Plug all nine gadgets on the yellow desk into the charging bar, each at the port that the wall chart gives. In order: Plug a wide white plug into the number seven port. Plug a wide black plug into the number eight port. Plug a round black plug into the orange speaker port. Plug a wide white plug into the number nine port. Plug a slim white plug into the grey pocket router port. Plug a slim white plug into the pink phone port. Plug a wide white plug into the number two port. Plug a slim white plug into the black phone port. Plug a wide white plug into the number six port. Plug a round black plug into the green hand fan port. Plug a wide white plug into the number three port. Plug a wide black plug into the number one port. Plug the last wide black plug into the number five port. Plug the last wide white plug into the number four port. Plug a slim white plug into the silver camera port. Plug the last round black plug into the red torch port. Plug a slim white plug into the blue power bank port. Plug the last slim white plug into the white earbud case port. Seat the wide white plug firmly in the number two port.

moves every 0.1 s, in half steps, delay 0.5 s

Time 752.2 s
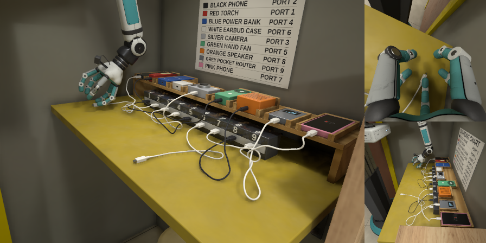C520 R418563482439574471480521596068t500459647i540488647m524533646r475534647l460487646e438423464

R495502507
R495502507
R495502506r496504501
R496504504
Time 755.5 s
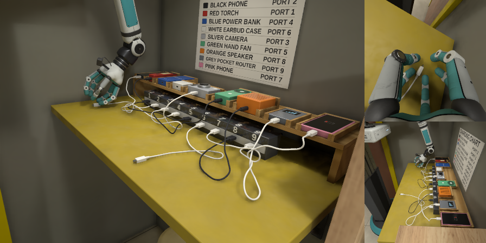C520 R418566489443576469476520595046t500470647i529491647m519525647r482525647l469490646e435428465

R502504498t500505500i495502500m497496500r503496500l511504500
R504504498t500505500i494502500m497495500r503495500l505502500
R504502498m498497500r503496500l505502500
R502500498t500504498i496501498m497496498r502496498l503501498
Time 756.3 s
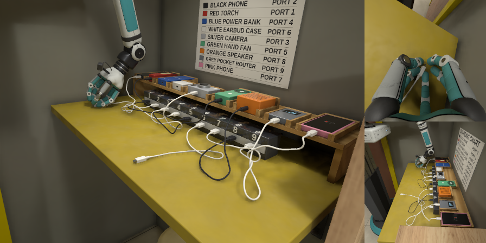C520 R419570489443576469476520595022t500482647i518494647m512516647r489516647l482494647e435431465

Rt500500501m500501501r499499500l500502500
Rt500502499i496502497m497497497r502495497l505503497
Rt500506497i490503494m494492494r506490494l510504494
Rt500508495i486505492m492488492r509486491l515506492
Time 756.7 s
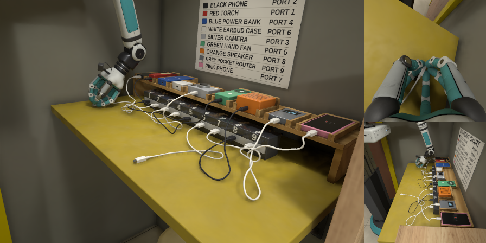C520 R419570489443576469476520595017t500484645i515495646m509513646r491515647l484493646e435431465

Rt500507496l512506493
Rt500502499i496502498m497496498r503492496l506505497
Rt500499500i500501500m499499500r500495498l503505498
Rt500503498i494502496m496495496r504490495l508506495
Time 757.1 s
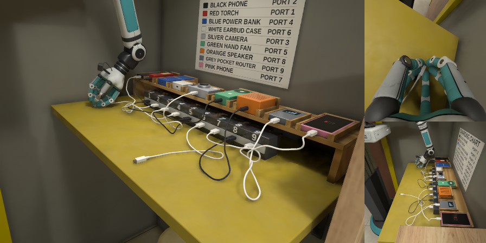C520 R419570489443577469476520595013t500486645i512496644m507511644r492514645l486493645e435431465

Rt500505497i492503495m495493495r505489493l510507493
hold
hold
Rl509507494
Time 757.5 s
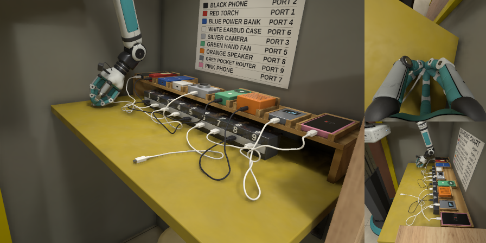C520 R419570489443577469476520595009t500487644i509496643m506509643r494512645l488493645e435431465

hold
Rt500502499i497502498m497496498r502492496l506506496
Rt500497502i503500502m502502502r498498500l499503501
Ri504500502m501502502r497498500
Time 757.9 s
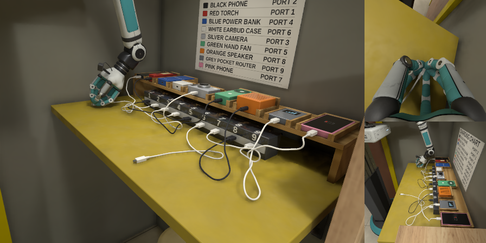C520 R419570489443577469476520595008t500488643i508496643m506508643r495512644l489493644e435431465

Rt500498501i503500501m500502501l499504500
Rt500501499i499501499m498499499r501495498l503504498
Rt500505497i492503495m496494495r505490494l509506494
Rt500507496i490504494m494491493r507487492l512507492
hold
Rt500499500i501500500m500499500r500496498l502504498
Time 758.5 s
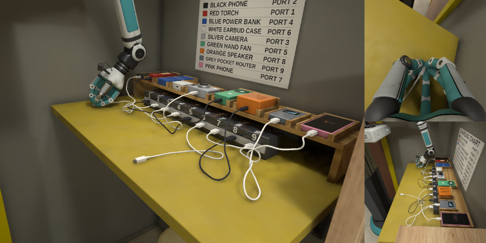C520 R419570489443577469476520595013t500485645i512496645m507510645r493513646l486493646e435431465

Rt500497502i504499502m501502502r498498500l499503500
Rm501502501
Rm500501500
Rt500503498i495502497m496496497r503492496l506505496
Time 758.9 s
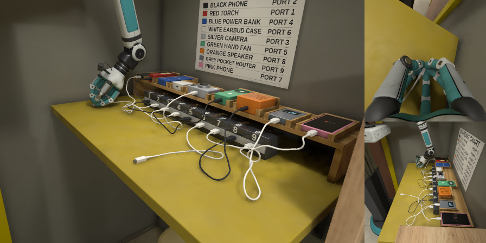C520 R419570489443577469476520595008t500488643i509497643m506508643r495512645l489493644e435431465

Rt500507496i490504494m493492494r506488492l511507493
Rt500507496i490504494m493492494r506488492l511507493
Rt500503498i495502497m497496497r503492495l506505496
Rt500497502i503500502m501502502r498498500l499503501
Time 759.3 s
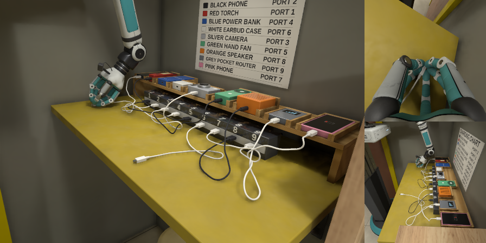C520 R419570489443577469476520595013t500485645i512496644m507510644r493514646l486493645e435431465

Rl499503501
Rt500498501m500502501l500503500
Rt500501499i499501499m498499498r501494497l503504497
Rt500505497i493503495m495494495r505490494l509506494
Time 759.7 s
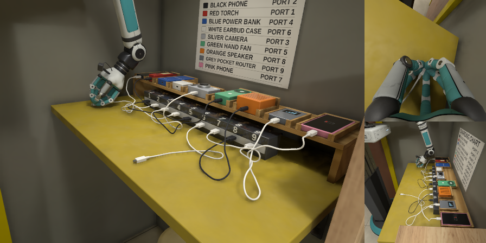C520 R419570489443576469476520595008t500488644i509497643m506508643r494512645l488493644e435431465

Rt500507496i490504493m493491493r507487492l511507492
Ri491503495m494492495r506488493
Rt500499501i500500501m499500500r500495498l502504499
Rt500497502i503500502m501502502r498498500l499503501
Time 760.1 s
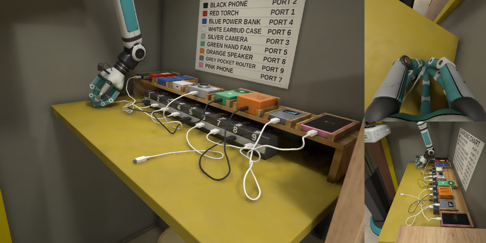C520 R419570489443577469476520595012t500485645i511496644m506510645r493514646l487493646e435431465

Ri503500501m501502501l499503500
hold
Rt500503498i496502497m497496497r503492496l506505496
Rt500507496i490503494m493492494r507487492l511507493
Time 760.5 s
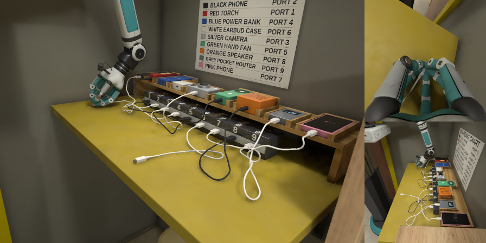C520 R419570489443577469476520595009t500487644i509496643m505508643r494513645l488493644e435431465

Rt500507496m493492494l511507493
Rt500503499i495502498m497496497r503491495l506505496
Rt500497501i503500502m501502501r499498499l499503500
Rr498498499
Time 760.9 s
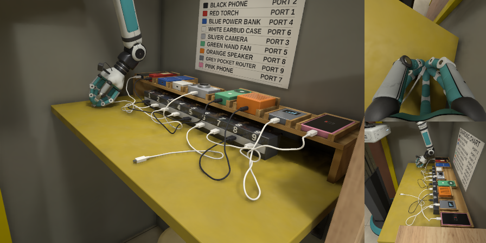C520 R419570489443576469476520595012t500485645i511496644m506510644r493514646l487493645e435431465

Rr499497499
Rt500501499i499501499m499499499r501494497l503504498
Rt500505498i493503496m495494496r505489495l509506495
Rt500507496i490504494m494492494r507487492l511507493
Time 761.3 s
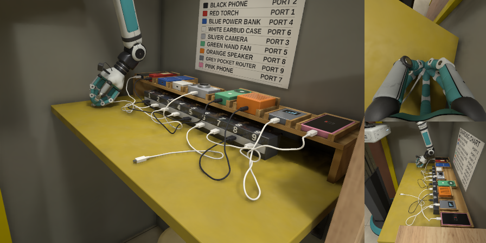C520 R419570489443577469476520595010t500487644i509496643m506509644r494513645l488493645e435431465

Rt500506497
Rt500499501i501500500m499500500r500495498l501504499
R500494498t500497501i504499501m501502501r498497499l499503500
R500492498t500498501l499503500
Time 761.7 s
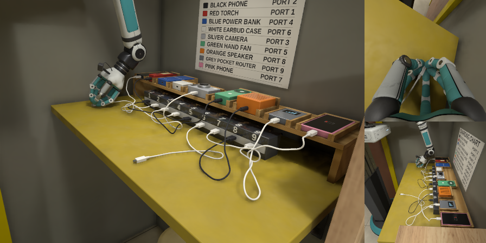C520 R419570489443576469476520595011t500486644i510496644m506509644r493513645l488493645e435431465

R500488498
R498486496t500503499i496502498m496496498r503492496l506505497
Rt500507496i490504494m493492494r507488492l511507493
R500496498i490504494m493492494r507488492
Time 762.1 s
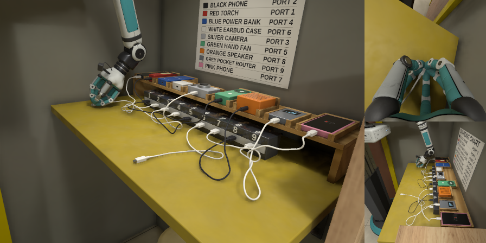C520 R419570489443577469476520595011t500486645i510496644m506509644r493513645l487493645e435431465

Rt500503499i495502498m497496497r504491495l506505496
Rt500497502i503500502m501502501r499497500l499503500
hold
Rr499497499
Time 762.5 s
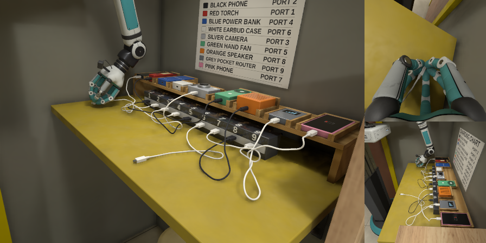C520 R419568489443577469476520595009t500487644i510496643m505508644r493513645l488493645e435429465

Rt500501499i498501499m498498499r502494497l503504498
R498498496t500505497i492503495m494494495r505489493l509506494
R490498485502504500500t500507496i490503494m493492494r507487492l511507493
R481498470502510500500
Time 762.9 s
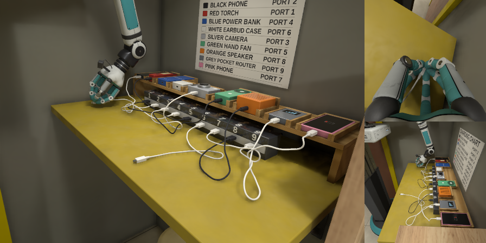C520 R419568489443576469476520595012t500486645i511496644m506510644r493514646l487493645e435429465

R473500457500512500500t500499501i501500500m499500500r501495498l502504499
R468502448500514500500t500497501i504500501m501502501r499498499l499503500
R470504444502516500500t500497501i503500501r499497499
R476506445500514500500
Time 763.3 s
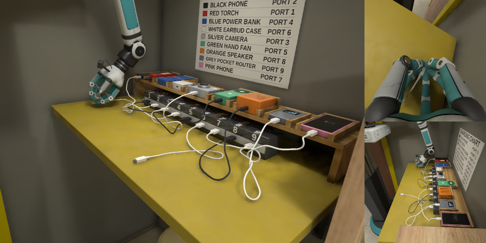C520 R418568488443577470477520595008t500487644i509497643m505508643r494513645l488493644e435428465

R481506454500512500500t500503499i495502498m497497498r503492496l506505497
R486508464500508500500t500507496i490504494m494492494r507487492l511506493
R492508479500504500500t500507496
R497506492t500505497i492503495
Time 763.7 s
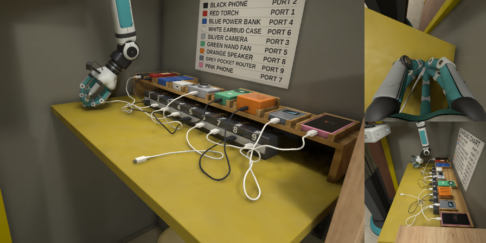C520 R411569478440577477488519597012t500485645i512496644m506510644r493514646l487493645e436423464

Rt500502499i497502498m497497497r503492495l505505496
Rt500497502i505499502m501503502r498498500l498503501
R500496498t500490503i513497504m506510504r492506502l490500503
R500492498t500494503i510498504m504508504r493504502l492501503
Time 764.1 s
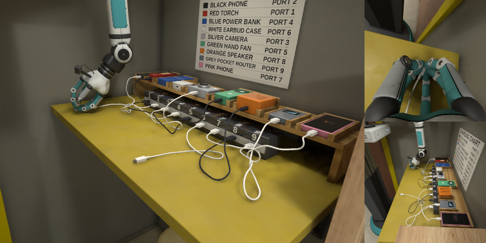C520 R408571470439577481494520598008t500487643i509497643m505508643r494513645l489493644e437423464

R500490498t500493502i510497503m505508503r491506502l489501502
R500490496t500494501i508497501m505507501r491508502l488500502
R500486496t500494500i506498500r492508501l489499501
R500482498m503503500r494507501l491498501
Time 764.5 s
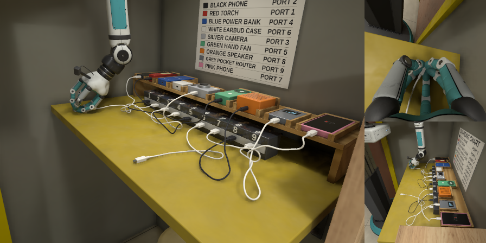C520 R408571470439577481494520598013t500484645i513495644m507510644r493514645l486492645e437423464

R506476501r499502500l497499500
R514474502m501501500r502499499l502500499
R522480500m502500500r503497499l504500499
R526486499
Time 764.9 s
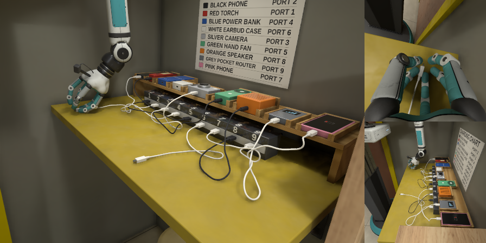C520 R408569470439577481494520598034t500475647i524492647m512520647r484521647l474493647e437421463

R516492498m501500500
hold
Rr501500500l501500500
hold
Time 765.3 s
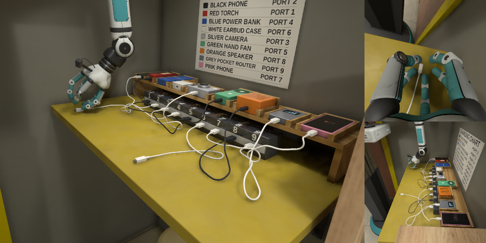C520 R411564471439577481494520598038t500474647i525492647m514521647r483523647l473492647e439417462

R500498498t500502500i498500500m499498500r501499500l501500500
R500498500494500497500t500502499i498500499m498498499l502500499
R500500504489500495500t500505498i493502497m495494497r504495497l506502497
R497500506483500494500t500502500i498501500m499499500r501498500l502501500
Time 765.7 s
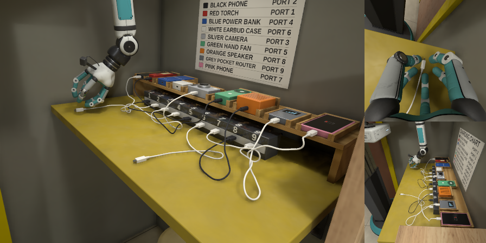C520 R413563471439577481494520598037t500474647i525492647m515521647r484521646l475492646e440416461

R497500506479500492500t500502499i497501499m498497499r502497499l503501499
R499500508477500491500t500504498i495502498m496495497r503495498l505502498
R499500508477502493500t500499501i502500501m501501501r499502501l498499501
R499502508476502495500i503499502m502503502r499502502l498499502
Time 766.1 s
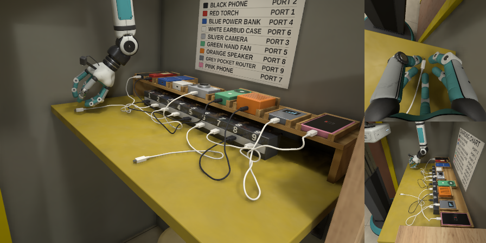C520 R413563472440577477494524597032t500476646i523492646m513518646r486520646l477492646e438416462

R497502508474500495500i504499502r498503502
R497500508474500495500
R497502508476502497500m501501500
R497508506482502498500
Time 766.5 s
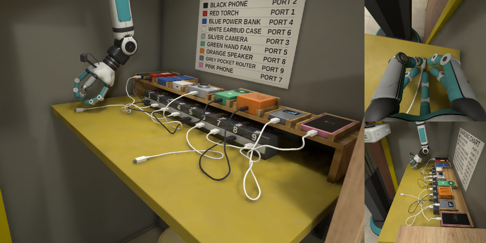C520 R413564473444575464497541591023t500479645i519494644m510515644r488516644l481494644e434420465

R500512502488500499500
R500518500494500501500
R500522498
R498520496500500500500
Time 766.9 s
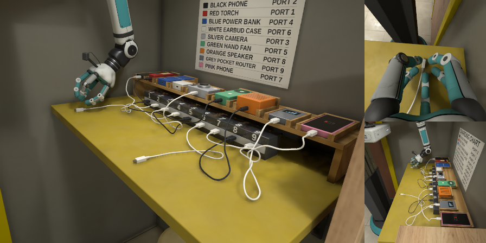C520 R413564475446569451499558582031t500477647i523493646m513519647r486519646l477492647e431428467

R498520496
R497520494r496507503
R495518491t500502500i499500500m499499500r496507505l502501500
R497516488t500506500i495501500m497496500r496506506l505502500
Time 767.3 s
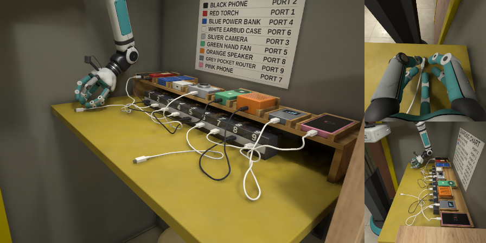C520 R413568476446565447499563578029t500476647i523493646m514519647r488516645l477492647e430435467

R498514486t500509500i492502500m495493500r496507507l508503500
R496512483t500506500i490503500m497496500r496506507l505502500
R496510485t500506500i495502500m497496500r495506507l506502500
R497510488t500502499r493508506l503501499
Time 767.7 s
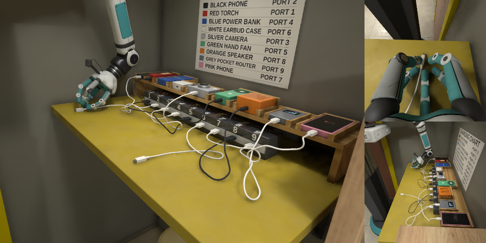C520 R413570477447567448500562579021t500477647i523493646m514519647r494506640l478493647e430437467

R497510488t500504498i496502497m496496498r496505504l506502497
Rt500507496i491503495m492492495r498501501l510504495
Rt500505498i494502496m494495496r496503503l507503496
Rt500505498i493502496m493494496r497503503l507503496
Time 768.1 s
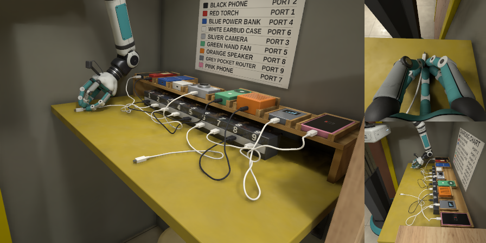C520 R414571476447567448500562579007t500485647i514495647m510513647r499503641l485495647e431438467

Rt500504498i494502497m495496496r496504503l506503497
hold
hold
hold
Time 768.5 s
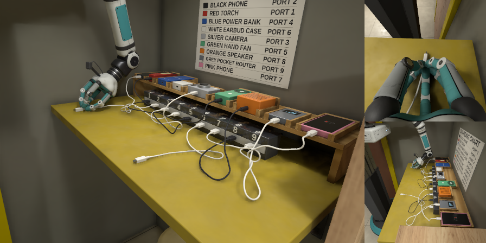C520 R414572476447566447500562578001t500489645i512496645m509509646r501501639l489496646e431439467

hold
Rm495495497
hold
hold
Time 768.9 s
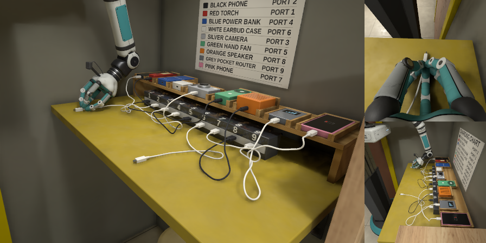C520 R414572476447566447500562578001t500489645i512496645m509510646r501501639l489496646e431439467

R497504490t500503499i495502498m495496497r495504504l505502497
R497502490t500500499i498501500m497499499r493507506l501501499
R497500490t500495501i504499501m500503501r490512507l496499501
R497498492t500496501i503499501r491511507l497499501
R499496494t500494501i505498500m502504500r487516507l494498500
R499494494t500498500i502499500m501501500r487515508l498500500
R501492494t500496500i504499500m502503500r484519508l496499500
